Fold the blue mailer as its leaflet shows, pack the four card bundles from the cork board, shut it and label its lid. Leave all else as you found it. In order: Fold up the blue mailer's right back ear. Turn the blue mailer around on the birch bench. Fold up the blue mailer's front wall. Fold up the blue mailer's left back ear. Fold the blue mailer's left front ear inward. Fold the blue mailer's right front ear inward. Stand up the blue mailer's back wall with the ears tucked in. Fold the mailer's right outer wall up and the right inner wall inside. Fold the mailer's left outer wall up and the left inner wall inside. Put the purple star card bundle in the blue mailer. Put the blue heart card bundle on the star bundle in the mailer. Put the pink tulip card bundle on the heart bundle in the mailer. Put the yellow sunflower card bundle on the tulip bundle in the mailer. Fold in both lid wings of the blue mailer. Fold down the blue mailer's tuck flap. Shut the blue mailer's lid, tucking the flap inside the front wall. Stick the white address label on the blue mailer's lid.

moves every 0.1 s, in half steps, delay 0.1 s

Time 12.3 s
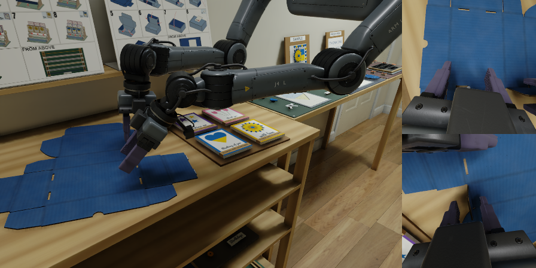C526 R455592434493599493406491466040e520546501 L455590400440579487479500598064e577537424

hold
hold
R500500500500500500495
hold
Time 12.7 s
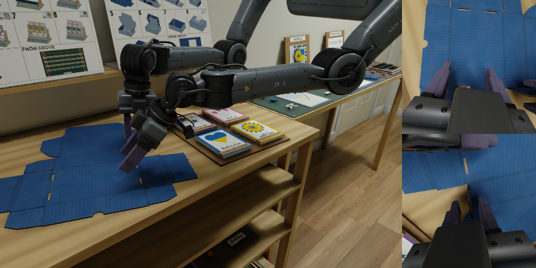C526 R455592434493599493406490466030e520546501 L455590400440579487479500598064e577537424

R500500500500500500495
hold
R500500500500500500495
hold
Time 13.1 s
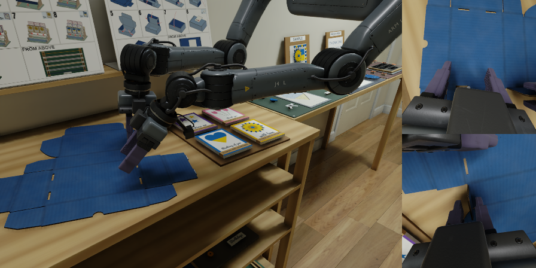C526 R455592434493599493406490466020e520546501 L455590401440579487479500598064e577537424

R500500500500500500495
hold
R500500500500500500495
hold
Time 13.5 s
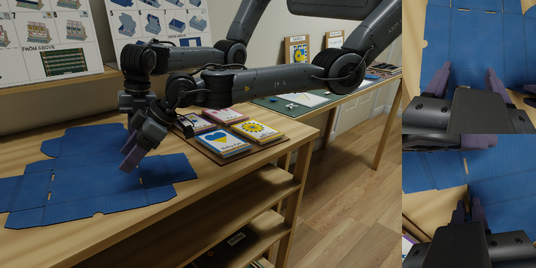C526 R455592434493599493406490466010e520546501 L455590401440579487479500598064e577537424

R500500500500500500497
hold
R500500500500500500497
hold
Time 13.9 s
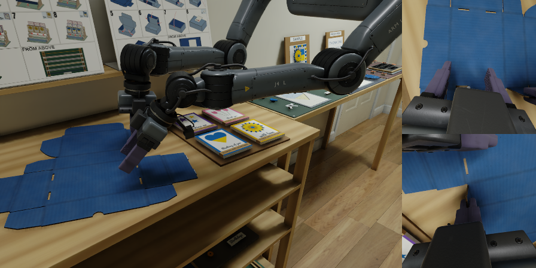C526 R455592434493599493406490466003e520546501 L455590401440579487479500598064e577537424

hold
hold
hold
R500500500500500500505
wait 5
